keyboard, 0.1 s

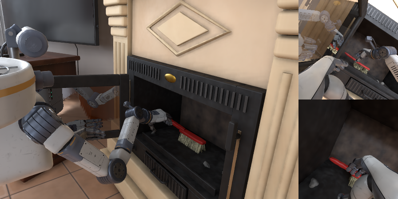R 69 464 1015, 25 86 45, 75 -47 47, 58, tips 15 11 124, 21 84 125, 4 84 125, -12 84 122, -27 86 109. L -225 502 899, 92 18 -36, -40 31 -86, 96, tips 15 12 123, 21 -106 124, 4 -106 125, -13 -107 122, -28 -104 102. Camera 556, 1 31 95, 100 -4 0

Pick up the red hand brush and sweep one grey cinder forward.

R> d15 w14
